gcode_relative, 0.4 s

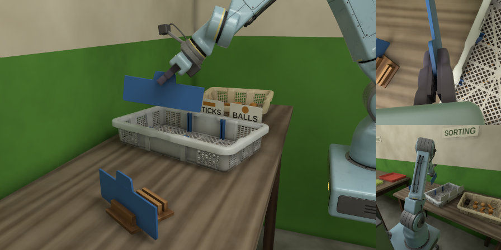R 609 230 232, 72 21 -66, 28 -96 0, 3. Base. Camera 245 989 374, 35 -89 -30, -93 -36 0

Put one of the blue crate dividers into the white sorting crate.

G91 G1 X11.9 Y-40.5 Z-1.7 A-0.3 B-0.3 C11.2 S0.4
